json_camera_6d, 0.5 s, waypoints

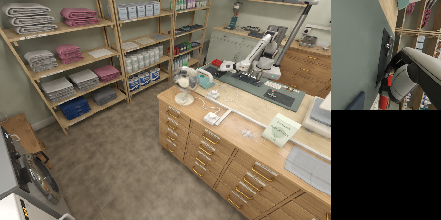R 639 -445 1689, 13 -12 98, -99 -13 11, 5, tips 25 47 154, 26 83 156, 9 64 89, -14 61 80, -31 60 73. Base. Camera 1662, 2 -75 -66
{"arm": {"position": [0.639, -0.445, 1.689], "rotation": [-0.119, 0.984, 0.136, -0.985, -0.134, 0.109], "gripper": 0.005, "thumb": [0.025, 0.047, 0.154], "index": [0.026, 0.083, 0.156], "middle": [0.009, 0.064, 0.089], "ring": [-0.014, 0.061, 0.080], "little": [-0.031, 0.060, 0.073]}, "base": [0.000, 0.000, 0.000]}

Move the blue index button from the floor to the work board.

{"arm": {"position": [0.638, -0.440, 1.694], "rotation": [-0.119, 0.984, 0.136, -0.985, -0.134, 0.109], "gripper": 0.000, "thumb": [0.025, 0.053, 0.152], "index": [0.027, 0.077, 0.154], "middle": [0.009, 0.064, 0.089], "ring": [-0.015, 0.061, 0.079], "little": [-0.031, 0.060, 0.073]}, "base": [0.000, 0.000, 0.000]}
